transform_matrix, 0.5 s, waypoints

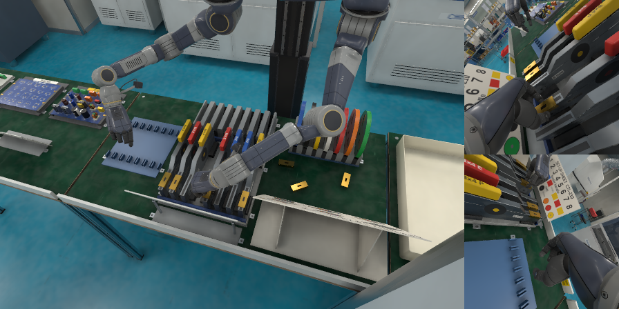R 444 -499 942, 13 -13 -98, 71 71 0, 16, tips 15 25 124, 15 68 125, 6 43 74, -10 40 66, -21 39 59. L 538 -154 883, 0 -1 -100, 1 100 -1, 8, tips 16 -30 124, 15 -61 125, 7 -45 63, -10 -43 56, -22 -42 51. Base. Camera 935 117 1716, -55 -23 -80, -30 95 -7
right matrix: -0.697 0.706 0.127 0.444 0.695 0.708 -0.127 -0.499 -0.179 0.000 -0.984 0.942; gripper: 0.016; thumb: 0.015 0.025 0.124; index: 0.015 0.068 0.125; middle: 0.006 0.043 0.074; ring: -0.010 0.040 0.066; little: -0.021 0.039 0.059
left matrix: -1.000 0.014 0.000 0.538 0.014 1.000 -0.007 -0.154 0.000 -0.007 -1.000 0.883; gripper: 0.008; thumb: 0.016 -0.030 0.124; index: 0.015 -0.061 0.125; middle: 0.007 -0.045 0.063; ring: -0.010 -0.043 0.056; little: -0.022 -0.042 0.051
base: 0.000 0.000 0.000

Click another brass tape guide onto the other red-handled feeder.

right matrix: -0.697 0.706 0.126 0.444 0.695 0.708 -0.127 -0.499 -0.179 -0.001 -0.984 0.942; gripper: 0.015; index: 0.015 0.067 0.125; middle: 0.006 0.043 0.075; ring: -0.010 0.040 0.065
left matrix: -1.000 0.013 -0.002 0.537 0.013 1.000 -0.003 -0.153 0.002 -0.003 -1.000 0.877; gripper: 0.000; thumb: 0.019 -0.057 0.114; index: 0.020 -0.034 0.113; middle: 0.007 -0.045 0.062; little: -0.021 -0.042 0.050
